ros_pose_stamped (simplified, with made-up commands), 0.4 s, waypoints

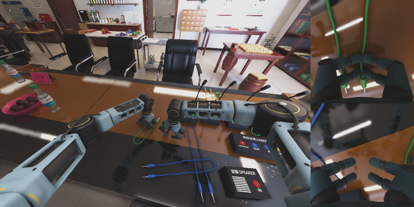R 453 -94 40, 0 0 -100, 52 85 0, 24, tips 19 -20 109, 19 20 109, -19 20 109, -19 -20 109. L 555 48 -8, 0 0 -100, 55 83 0, 0, tips 19 5 109, 19 -7 109, -19 -7 109, -19 8 109. Base. Head 0 44. Camera 136 -1 594, 72 -1 -69, -1 -100 0
right_pose: {position: {x: 0.4532, y: -0.0941, z: 0.0405}, orientation: {x: -0.271, y: -0.962, z: -0.001, w: 0.001}}
right_gripper: {position: 0.0237}
right_thumb: {thumb_x: 0.0186, thumb_y: -0.0198, thumb_z: 0.1089}
right_index: {index_x: 0.0186, index_y: 0.0201, index_z: 0.1090}
right_middle: {middle_x: -0.0186, middle_y: 0.0200, middle_z: 0.1088}
right_ring: {ring_x: -0.0186, ring_y: -0.0201, ring_z: 0.1092}
left_pose: {position: {x: 0.5547, y: 0.0477, z: -0.0078}, orientation: {x: 0.288, y: 0.958, z: 0.001, w: 0.001}}
left_gripper: {position: 0.0000}
left_thumb: {thumb_x: 0.0186, thumb_y: 0.0055, thumb_z: 0.1091}
left_index: {index_x: 0.0186, index_y: -0.0069, index_z: 0.1091}
left_middle: {middle_x: -0.0186, middle_y: -0.0072, middle_z: 0.1092}
left_ring: {ring_x: -0.0186, ring_y: 0.0078, ring_z: 0.1092}
base: {forward: 0.0000, left: 0.0000, turn_left: 0.000}
head: {pan: -0.008, tilt: 0.760}

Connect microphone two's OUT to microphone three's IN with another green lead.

right_pose: {position: {x: 0.4534, y: -0.0940, z: 0.0405}, orientation: {x: -0.271, y: -0.962, z: -0.001, w: 0.001}}
right_thumb: {thumb_x: 0.0186, thumb_y: -0.0203, thumb_z: 0.1090}
right_index: {index_x: 0.0186, index_y: 0.0201, index_z: 0.1089}
right_middle: {middle_x: -0.0186, middle_y: 0.0203, middle_z: 0.1086}
right_ring: {ring_x: -0.0186, ring_y: -0.0200, ring_z: 0.1093}
left_pose: {position: {x: 0.5541, y: 0.0512, z: 0.0133}, orientation: {x: 0.276, y: 0.961, z: 0.001, w: 0.000}}
left_thumb: {thumb_x: 0.0186, thumb_y: -0.0023, thumb_z: 0.1028}
left_index: {index_x: 0.0186, index_y: 0.0054, index_z: 0.0997}
left_middle: {middle_x: -0.0186, middle_y: 0.0051, middle_z: 0.0996}
left_ring: {ring_x: -0.0186, ring_y: -0.0045, ring_z: 0.0996}
base: {forward: 0.0000, left: -0.0001, turn_left: 0.000}
